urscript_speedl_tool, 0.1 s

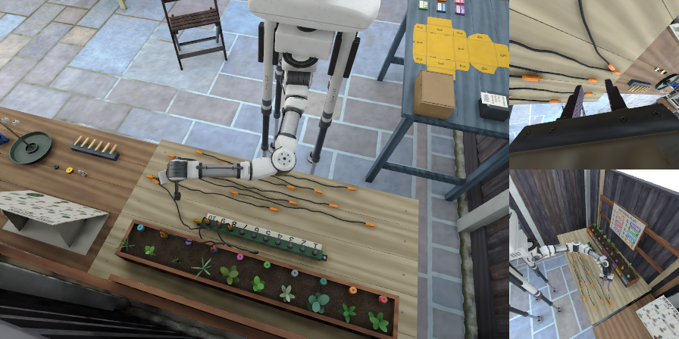R -362 1041 576, -38 86 35, -88 -22 -43, 40. Base. Camera 1151, -2 86 51, 100 2 0

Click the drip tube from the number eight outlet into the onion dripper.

speedl(in_tool([-0.068, 0.081, 0.090, -0.15, -0.40, -0.60]), a=5)
rq_move(155)
set_base([0.000, 0.000, 0.00])
